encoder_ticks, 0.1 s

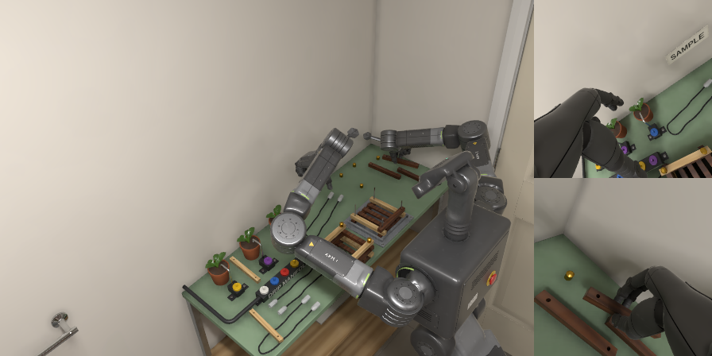R joints 99 60 -115 81 53 -84 108, 518 -544 63, 2 -13 -99, 18 -97 13, 12, tips 15 34 124, 24 61 125, 7 62 125, -10 41 57, -22 41 52. L joints 109 15 -73 92 71 -102 72, 484 -4 328, 0 0 -100, -100 0 0, 96, tips 15 12 123, 23 -106 124, 6 -106 125, -10 -40 66, -21 -39 60. Torso joints 314. Base. Camera -375 939 1391, 59 -51 -63, -71 -70 -10
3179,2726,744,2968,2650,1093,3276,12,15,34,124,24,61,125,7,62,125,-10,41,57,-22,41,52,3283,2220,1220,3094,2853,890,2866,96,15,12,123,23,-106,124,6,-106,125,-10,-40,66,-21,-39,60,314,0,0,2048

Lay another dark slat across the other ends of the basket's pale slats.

3229,2756,722,3097,2632,1096,3255,0,16,44,121,23,56,123,6,57,123,-10,42,56,-21,41,51,3285,2219,1221,3092,2854,889,2865,96,15,12,123,23,-106,124,6,-106,125,-10,-40,66,-21,-39,60,312,0,0,2048
